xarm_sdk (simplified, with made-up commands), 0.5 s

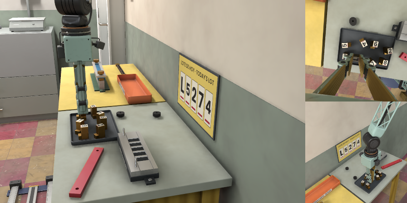R 682 -355 70, 1 0 -100, -100 -2 -1, 21. Camera -301 -327 443, 90 -25 -35, -27 -96 0
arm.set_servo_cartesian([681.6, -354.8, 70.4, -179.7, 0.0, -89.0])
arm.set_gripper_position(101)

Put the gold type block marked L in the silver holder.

arm.set_servo_cartesian([629.1, -390.0, 120.9, -180.1, 0.2, -112.4])
arm.set_gripper_position(79)
